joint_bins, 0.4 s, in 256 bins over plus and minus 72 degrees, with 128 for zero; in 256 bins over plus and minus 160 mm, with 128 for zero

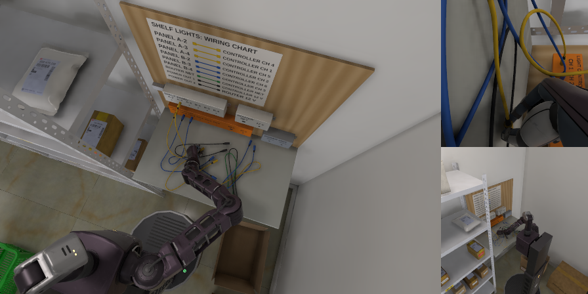R joints 76 38 -115 102 -3 -50 47, 569 -110 864, 61 -37 -70, 57 82 7, 2, tips 11 29 105, 13 49 106, 5 37 57, -8 35 50, -18 34 46. Torso joints 694. Base. Camera 250 -314 1977, 31 10 -94, 31 -95 1

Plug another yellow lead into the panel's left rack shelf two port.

152 130 122 145 152 129 112 0 128 128 128 128 128 128 128 128 128 128 128 128 128 128 128 126 128 128 128
